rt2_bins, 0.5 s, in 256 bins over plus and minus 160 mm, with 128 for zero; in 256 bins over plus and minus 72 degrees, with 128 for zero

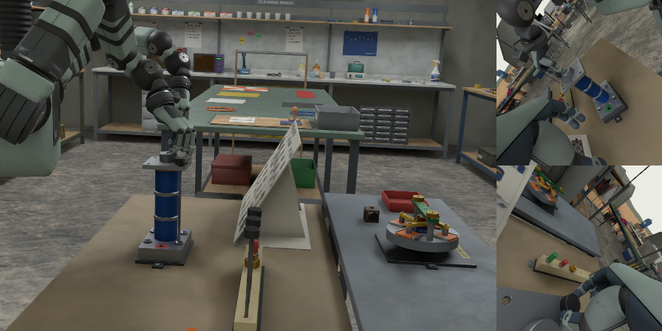R 395 -37 237, 0 0 -100, 62 -78 0, 11, tips 13 23 104, 13 55 105, 5 37 53, -8 36 47. L 406 226 251, 0 0 -100, 0 100 0, 52, tips 12 -7 105, 20 -71 105, 5 -71 105, -9 -34 55. Base. Camera 264 -1320 502, 21 95 -21, 98 -21 4

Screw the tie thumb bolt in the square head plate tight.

0 128 127 128 128 128 215 208 127 116 131 127 139 131 128 128 128 128 128 128 128 128 128 128 128 128 91 128 128 128 128 128 128 128 128 128 128 128 128 128 128 128
